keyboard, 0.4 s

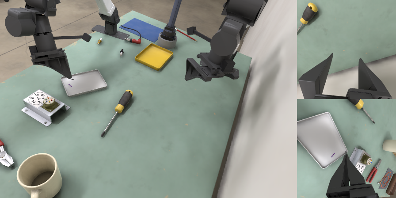R -203 480 539, 27 86 -43, 25 -50 -83, 3. L 220 389 502, -7 99 -8, 93 10 36, 75. Camera 555, 11 71 69, 99 -15 0

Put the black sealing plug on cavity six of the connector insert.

R> a19 r37 s64 k28 q25 j29 x3
